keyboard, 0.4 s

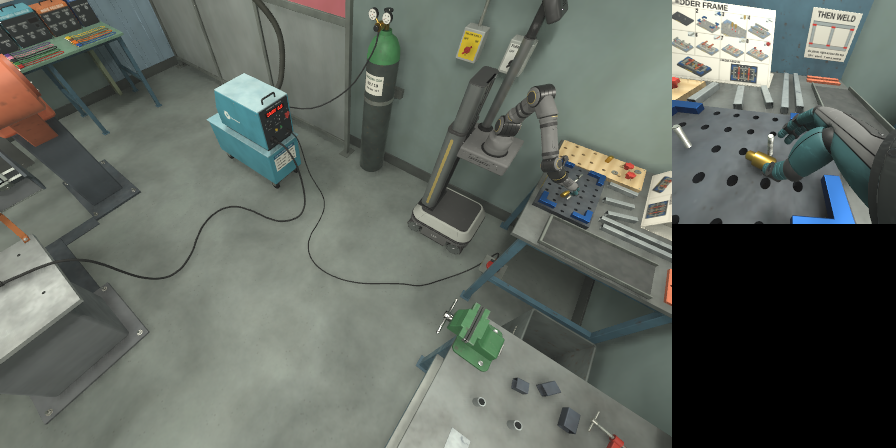R 1119 1056 915, 51 79 34, 54 1 -84, 40, tips 12 13 105, 18 66 105, 3 66 105. Base. Camera 1325, -1 83 56, 100 2 0

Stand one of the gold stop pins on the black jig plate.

> d4 f25 w2 i1 l1 x1
